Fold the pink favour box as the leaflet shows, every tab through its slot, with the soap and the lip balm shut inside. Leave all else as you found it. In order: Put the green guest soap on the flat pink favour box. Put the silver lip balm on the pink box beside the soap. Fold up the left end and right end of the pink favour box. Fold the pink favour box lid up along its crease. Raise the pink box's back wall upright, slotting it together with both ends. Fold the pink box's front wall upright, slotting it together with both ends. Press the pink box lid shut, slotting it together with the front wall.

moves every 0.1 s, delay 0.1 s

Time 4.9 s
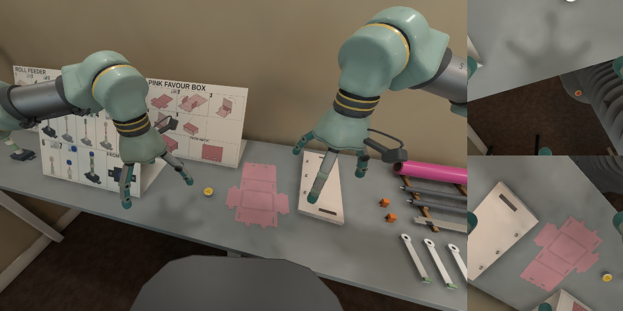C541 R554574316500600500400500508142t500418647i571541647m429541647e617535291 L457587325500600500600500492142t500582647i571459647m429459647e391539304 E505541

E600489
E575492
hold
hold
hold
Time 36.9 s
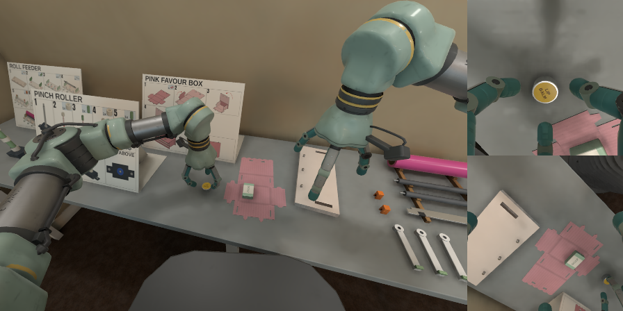C543 R551574317500600500400500505142t500418647i571541647m429541647e615535295 L478619346500600500513500599058t500537646i532481646m468481647e414563318 E503542

L500520498
L500514499
hold
hold
hold
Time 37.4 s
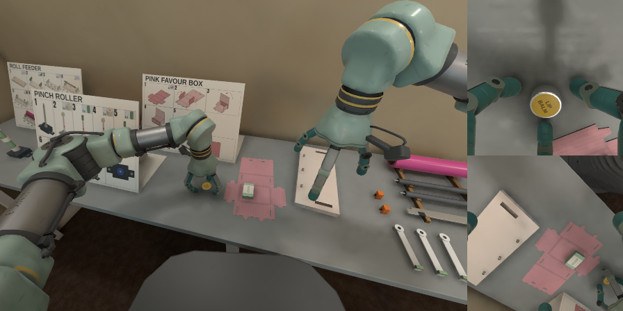C543 R551574317500600500400500505142t500418647i571541647m429541647e615535295 L478625346500600500513500599058t500537646i532481646m468481647e414568317 E503542

hold
R507513509500502504500 Lt500497500i497502500m504502500
R513528520501503508500 Lt500489500i490506500m510506500
R520541529501505511500 Lt500489500i490506500m510506500
R523546533502505512500 Lt500489500i490506500m511506500
R523547534502506512500 Lt500489500i490506500m511506500
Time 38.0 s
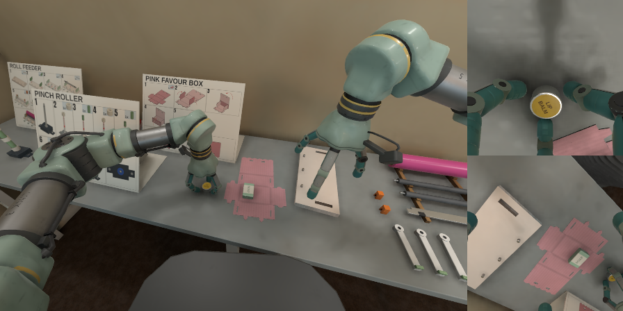C543 R554581322494600500400494508142t500418647i571541647m429541647e619542293 L478625346500600500513500599040t500528646i525486647m475486647e414568317 E503542

R522545532502506512500 Lt500489500i490506500m511506500
R516533523 Lt500499499i498501498m502502498
R509519513 Lt500497497i493504495m506504495
R503507505501501502500 Lt500493495i489506493m511507493
Lt500491496
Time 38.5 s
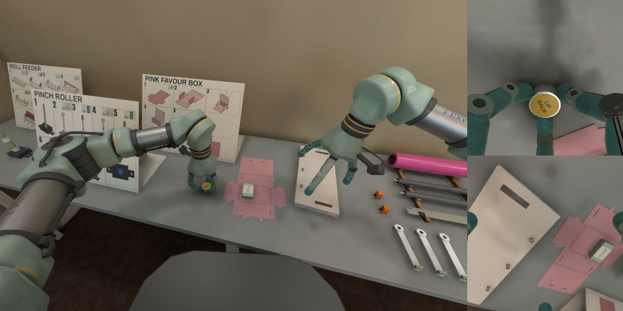C543 R561596333480598502403480514142t500418647i571541647m429541647e624555288 L478625346500600500513500599029t500523647i520489647m481489647e414568317 E503542

hold
Lt500492497
hold
L500497499
L499489499
L500478499
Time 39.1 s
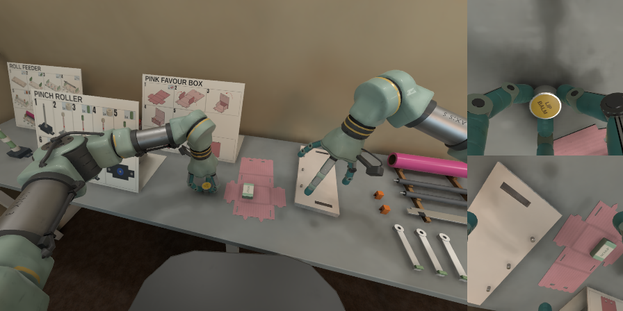C543 R561597334479598503403479514142t500418647i571541647m429541647e625556287 L478625346500600500513500599028t500522646i519489646m481489646e414568317 E503542

L502464499
L508456498500498500500
L525458495500492500500
L545467492500485500500e541489514
L561477490500480500500
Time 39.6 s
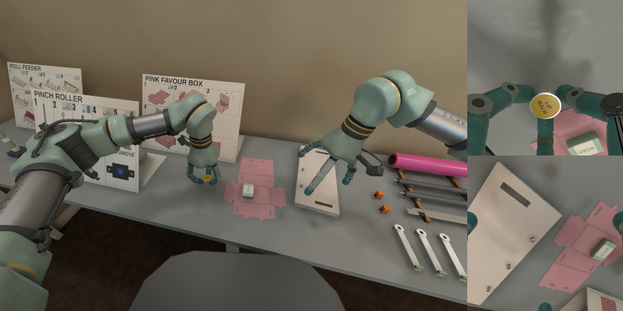C543 R561597334479598503403479514142t500418647i571541647m429541647e625556287 L481613346500600500511500599028t500522646i519489646m481489646e416561319 E503542

L570483489500478500500
L573486489500477500500
L574487489500477500500
L573488488500476500500
L570489488500478500500i491506496
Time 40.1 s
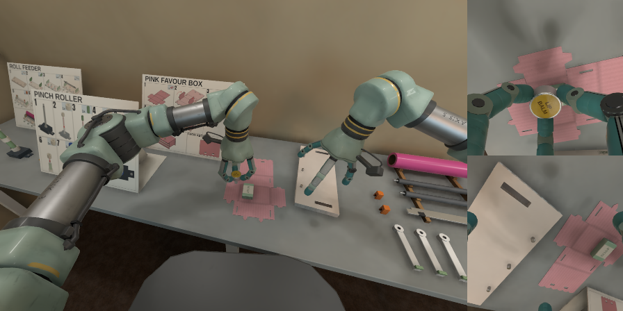C543 R561597334479598503403479514142t500418647i571541647m429541647e625556287 L506606342500600500483500599028t500522646i519489646m481489646e439559324 E503542

L551492490501483499500
L529494494
hold
hold
hold
